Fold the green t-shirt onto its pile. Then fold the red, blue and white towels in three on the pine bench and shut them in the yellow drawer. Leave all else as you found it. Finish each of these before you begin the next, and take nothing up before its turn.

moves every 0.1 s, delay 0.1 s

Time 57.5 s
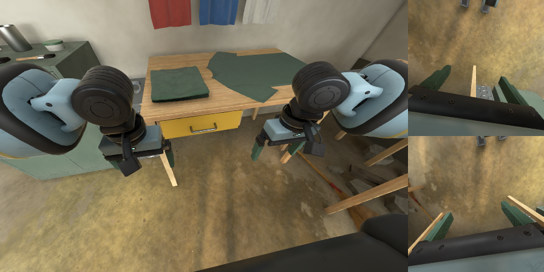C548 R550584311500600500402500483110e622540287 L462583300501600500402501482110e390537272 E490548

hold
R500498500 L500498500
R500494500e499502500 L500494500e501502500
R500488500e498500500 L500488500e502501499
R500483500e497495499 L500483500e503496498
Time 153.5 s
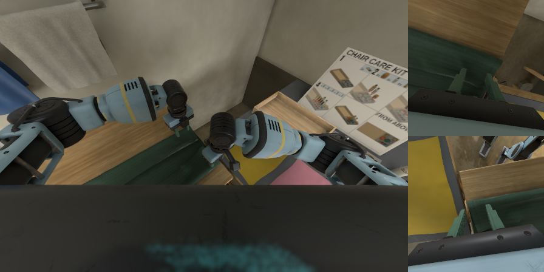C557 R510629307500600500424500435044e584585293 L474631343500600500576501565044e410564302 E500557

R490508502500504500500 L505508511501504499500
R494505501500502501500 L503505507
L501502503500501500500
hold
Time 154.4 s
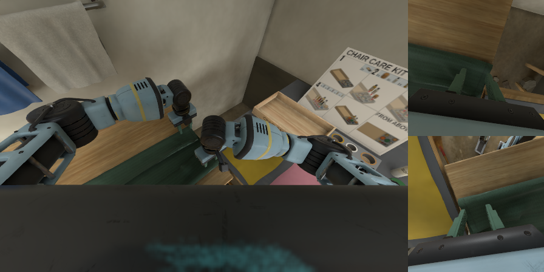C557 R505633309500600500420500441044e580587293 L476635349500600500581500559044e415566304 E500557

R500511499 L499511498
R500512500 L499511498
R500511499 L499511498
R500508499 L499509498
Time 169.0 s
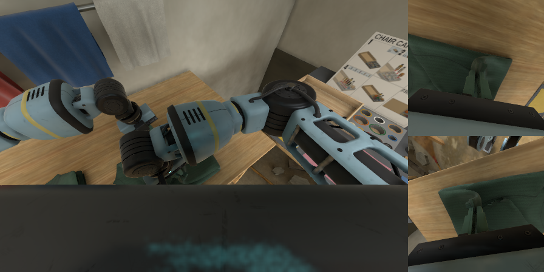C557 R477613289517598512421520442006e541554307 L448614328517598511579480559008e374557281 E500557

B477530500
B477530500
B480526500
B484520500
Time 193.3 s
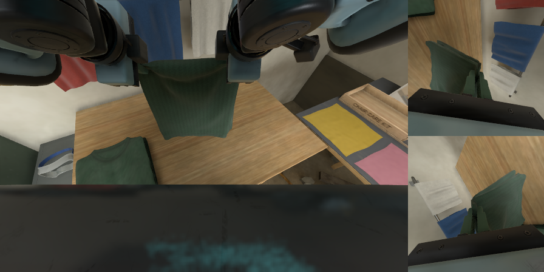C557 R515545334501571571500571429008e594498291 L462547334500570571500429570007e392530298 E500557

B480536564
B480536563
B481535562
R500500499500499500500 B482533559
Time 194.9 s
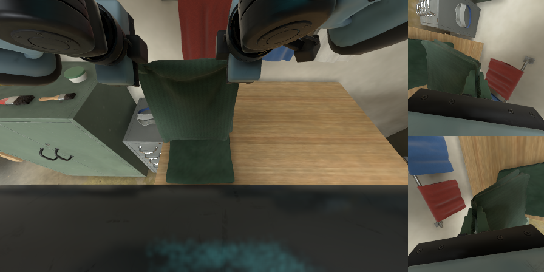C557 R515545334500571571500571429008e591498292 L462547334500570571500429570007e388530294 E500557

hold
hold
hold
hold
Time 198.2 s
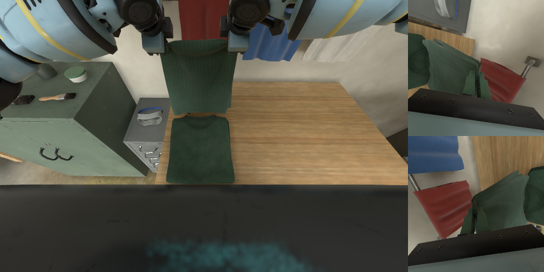C557 R520553377500571571501571429008e587512301 L467554376499571570499430571007e401533302 E500557

R500501504 L501500504
R501500502 L500500502
hold
hold
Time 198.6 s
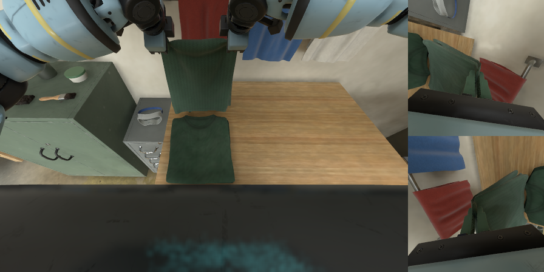C557 R520553379499571571501571429008e586512301 L467555378499571571499429571007e402534303 E500557

hold
hold
hold
hold
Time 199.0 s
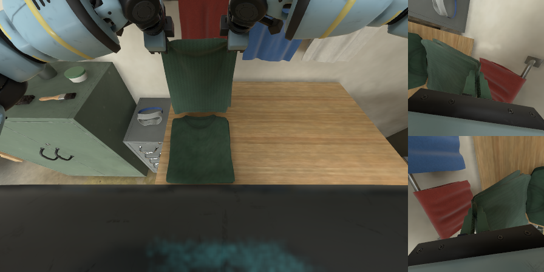C557 R520553379499571571501571429008e586513301 L467555379499571571499429571007e402534303 E500557

hold
hold
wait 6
R500501500500499500500 L501501499
R499503499 L501503499
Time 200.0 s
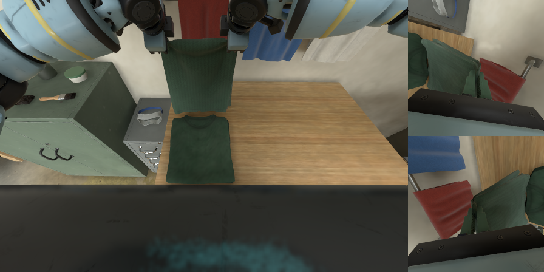C557 R520553379500571571501571429008e586513301 L467555379499571571499429571007e402534303 E500557

R500506499 L500505499
R500508499 L500507499
R500510497 L500510498
R500512495 L500513496
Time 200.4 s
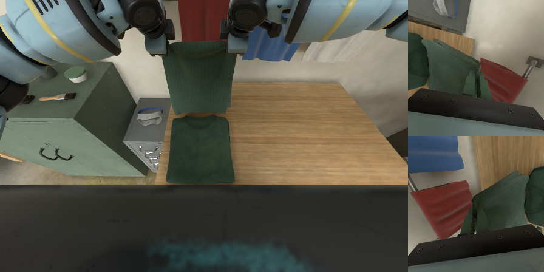C557 R520555379499571571501571429008e587514302 L467557378499571571499429571007e401535303 E500557

R500514493e503503500 L500514493
R500514491e503500499 L500514491
R500511486 L499512486
R500510481499500500500 L499511481
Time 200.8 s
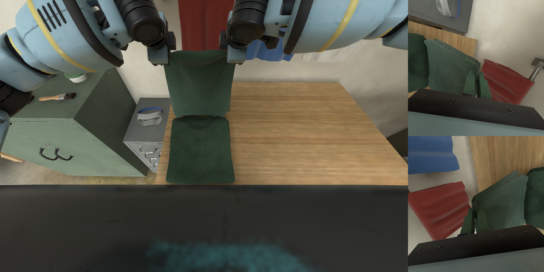C557 R520561376499571571501571429008e588515301 L467562375499571571499429571007e400538302 E500557

R501509477 L500510477
R501510475498500500500 L500510475499500500500
R500510475 L500510475498500500500
R500511476 L500511476
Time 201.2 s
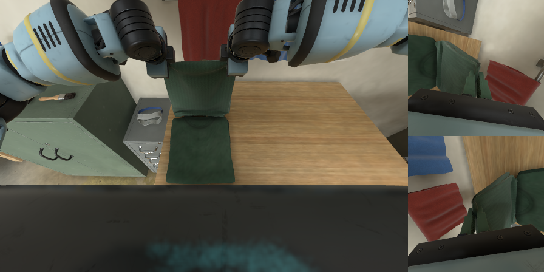C557 R520565367499571570501570429008e591515300 L467567366499571571499429571007e396540300 E500557

R500512477498500500500 L500513478498499500500
R500513478 L500513478498499500500
R501513479497500500500e502501499 L501513479497500500500
R501513479497499499500e503501499 L500514479497500500500
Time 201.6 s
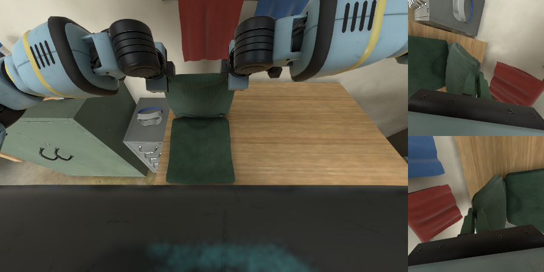C557 R520570357499573569501569427008e594516300 L467572356499572569499431572007e394543299 E500557

R500513479497499499500e503500499 L500514479497500500500
R500517478497500500500 L500516478497500500500
R500514479497500500500 L500514479497500500500
R501516479496500500500 L500517479496499500500
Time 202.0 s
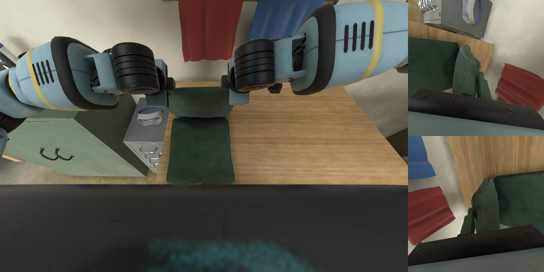C557 R521576348499575566501566425008e595518300 L467578347499575566499434575007e392546298 E500557

R501516479497500500500 L500517480496500500500
R500517479497500500500 L500517480497500500500
R500518479496500499500 L500517480496500500500
R500518479495500499500 L500518480496500500500
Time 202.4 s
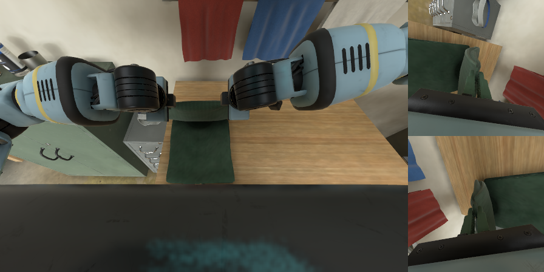C557 R521584339499578562501562422008e595521300 L467585338499578562499438578007e391550297 E500557

R500518480495500500500e498505502 L500519480496499500500e499506499
R500519480495500500500e498507503 L500519480495499500500
R500519479496500500500e498508503 L500519480495500500500
R501520479495500500500e498511503 L500520479495500500500
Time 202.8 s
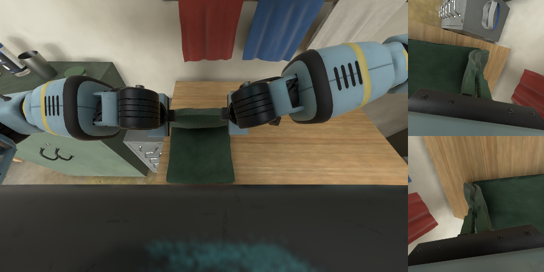C557 R521591330499582557501557418008e594524301 L468593330499582558499442582007e391553296 E500557

R500519480495500500500e498509503 L500519480495500500500
R501522479495500500500e497512503 L500522479494500500500
R500520480495499500500 L500520480495500500500
R500522479494500500500 L500522479495500500500
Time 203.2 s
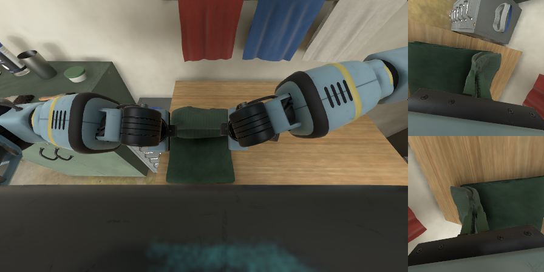C557 R521600321499586551501551414008e593528303 L468602321499586551499449586007e391557295 E500557

R501523479494500500500 L500523479494500500500
R500522479495500500500 L500522481495500500500
R500522479495500500500 L500523480494500500500
R501522480495500500500 L500522480494500500500
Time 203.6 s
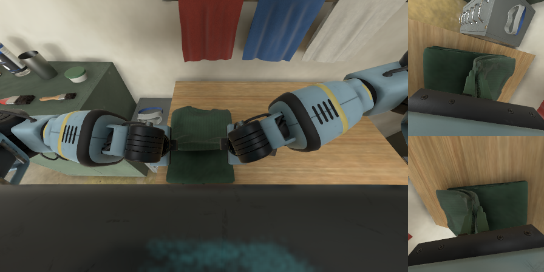C557 R521610313499590544501544410007e592535304 L468612312499589545499455589007e391564294 E500557

R501521482494500500500e496512502 L500521482495500499500
R500521482494500500500 L501521483495500499500
R500520484495500500500 L500520484495500500500
R500519484495499500500 L500519485495500500500
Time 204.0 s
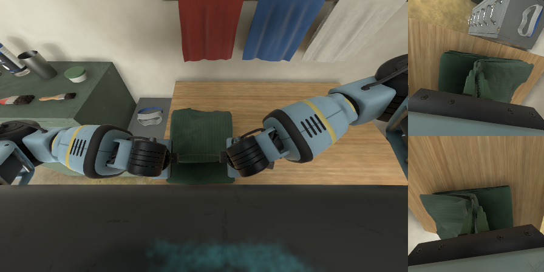C557 R521619305499593537501537407007e590541305 L468621304500593538499462593007e391569291 E500557

R501517487495499500500 L500517486495500500500
R500514488496500500500 L500514489496500500500
R500511491497500500500 L500512491497500500500
R500509493498500500500 L500510493497500500500
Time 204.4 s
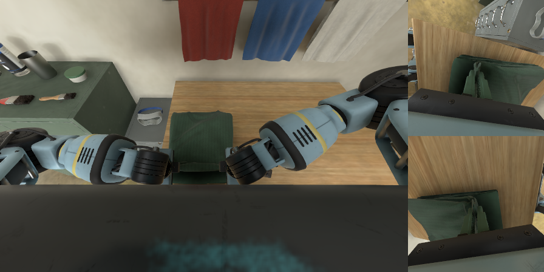C557 R521626299499595531502531405008e590547305 L468628299500595532499468595007e391574289 E500557

R501506496498500500500 L500507495e501500500
R501504497 L500506496
R500503498 L500505497498500500500
R500503498
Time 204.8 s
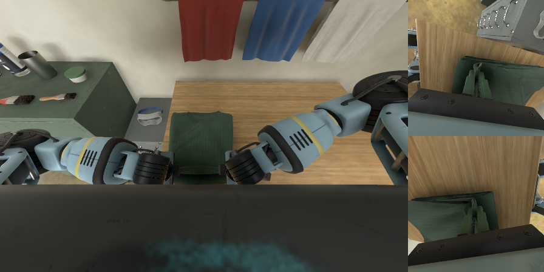C557 R521629297499595530502530405008e589549305 L468630297500595531499469595008e391574289 E500557

hold
hold
R501500499498500499532 L499502498496500500532
R500498499496500499500 L499500498495500500500
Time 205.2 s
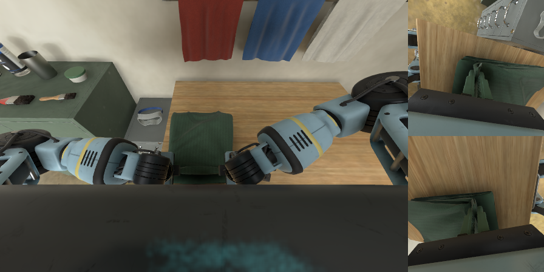C557 R521629297499595530502530405009e589549305 L468630297500595531499469595008e391574289 E500557

R500496500495501500500 L500498499494500500500
R500494501495501500500 L500495500494500500500
R500495500495500500500 L500495500494500500500
R500496499495500500500 L500496500494500500500
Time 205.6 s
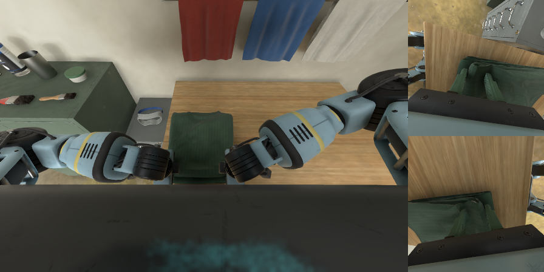C557 R521627297500597523501523403040e590547305 L468629296499597523499477597040e391573290 E500557

R500498498494500500500 L500497498494499500500
R500498497493500499500 L500498496493499500500
R500498495493501499500 L500498494493500500500
R499499492492500500500 L500498492492500500500
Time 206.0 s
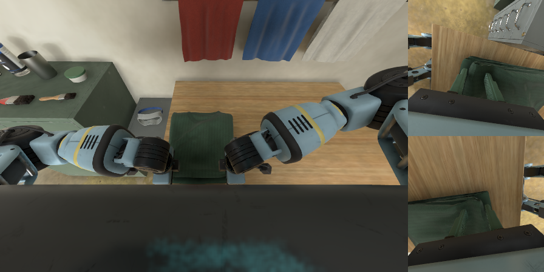C557 R521626296501599514501514401040e591546304 L468628295500599513498487599040e391572290 E500557

R500499489492500500500e501497500 L500499489492500500500
R500499487492500500500 L500499487492500500500
R500499485492500500500 L499499485492500500500
R500500484492500500500 L499499484492500500500
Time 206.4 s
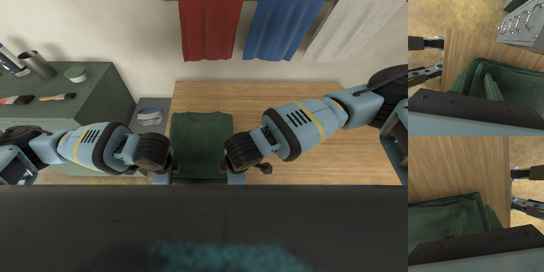C557 R521625291501600502501502400040e592545304 L468627290500600502498498600040e391572290 E500557

R500499484492500500500 L500499484491500500500
R500499486491500500500 L501499485491500500500
R500499489492500500500 L501499489492500500500
R500498492492500500500 L500498492493500500500
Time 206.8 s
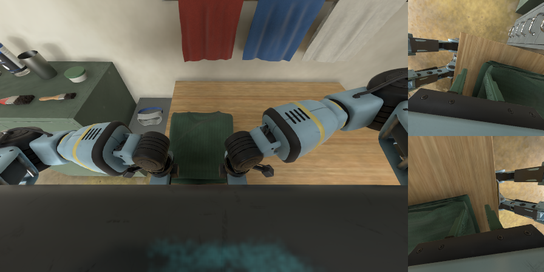C557 R521625284500599490501490401040e592546304 L468627284500599489499511599040e391573289 E500557

R500493494493500500500 L500493494493500500500
R500487496495500500500 L500488496494500500500
R501481497495500500500 L501481498495500500500
R501477498495500500500 L500477498495500500500
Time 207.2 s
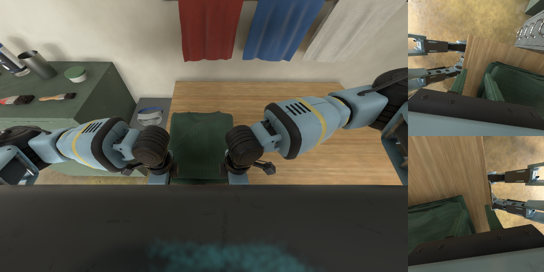C557 R521621282500598481501481402040e593546304 L468623282500598480499520598040e391572290 E500557

R500477499496501500500e502485499 L500477498496500500500
R500480499496500499500 L500480499497500500500
R500488499 L500488500498500500500
R500496500499500500500
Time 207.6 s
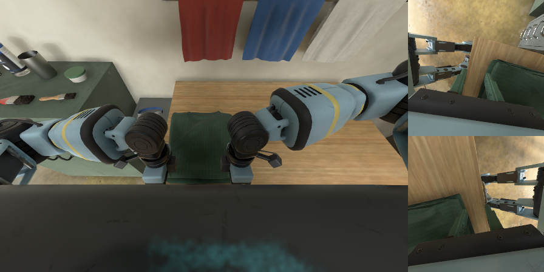C557 R522612281501597475501475403040e595540303 L468614281500597475499525597040e391568292 E500557

hold
hold
hold
hold
R500500500
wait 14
B500498500
B500494500
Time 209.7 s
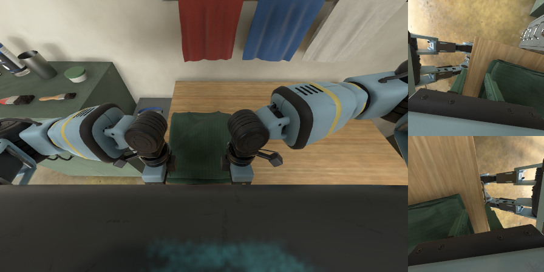C557 R522611281501597475501475403040e595540303 L468614281500597474499526597040e391568292 E500557

B500487500
B500481500
B500475500
B500470500
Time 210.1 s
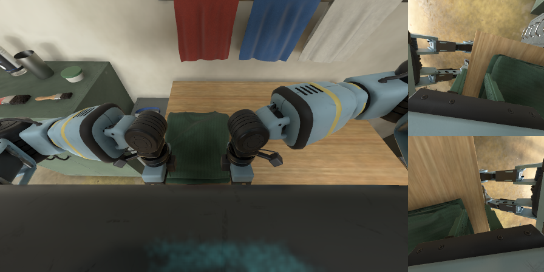C557 R522611281501597475501475403040e594540303 L468614281500597474499526597040e390568292 E500557

B500467500
B500466499
B500466499
B500467500
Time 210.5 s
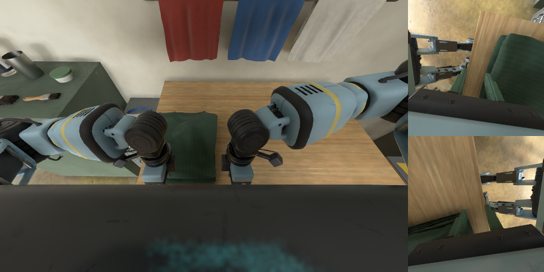C557 R522611281501597475501475403040e593540303 L468614281500597474499526597040e389568292 E500557

B500469500
B500473500
B500478500
B500484500
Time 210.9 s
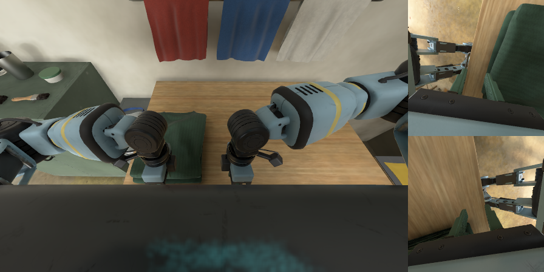C557 R521611281501597475501475403040e593540303 L468614281500597474499526597040e389568292 E500557

B500491500
B503497500
B514500500
B529501500
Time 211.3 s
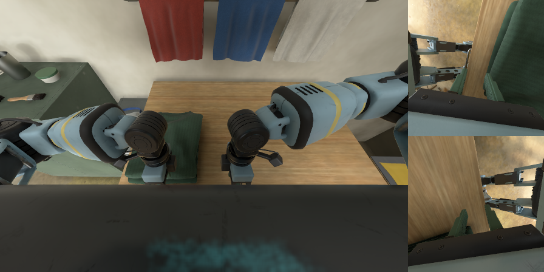C557 R521611281501597475501475403040e595540303 L468614281500597474499526597040e391568292 E500557

B543501500
B550500500
B548499500
B538499500
